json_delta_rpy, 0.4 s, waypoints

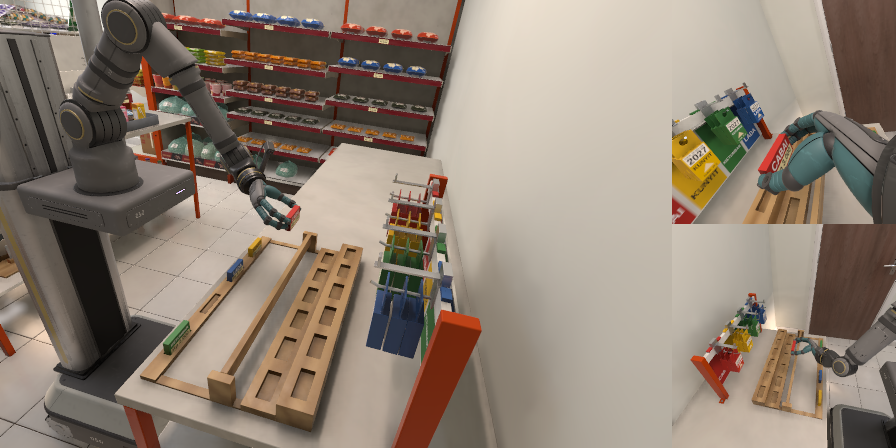R 569 -51 989, 93 0 -37, 0 -100 0, 55, tips 13 7 104, 18 74 106, 3 74 105. Base. Camera 767 -629 1313, -15 86 -48, 97 23 11

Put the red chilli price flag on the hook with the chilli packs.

{"arm": {"position": {"x": 107.1, "y": 87.4, "z": 97.8}, "rotation": {"roll": 0.1, "pitch": -0.1, "yaw": 0.2}, "grip": 0.51, "thumb": {"thumb_x": 0.5, "thumb_y": 13.3, "thumb_z": -0.9}, "index": {"index_x": -0.1, "index_y": -7.9, "index_z": 0.1}, "middle": {"middle_x": 0.1, "middle_y": -6.7, "middle_z": -0.7}}}
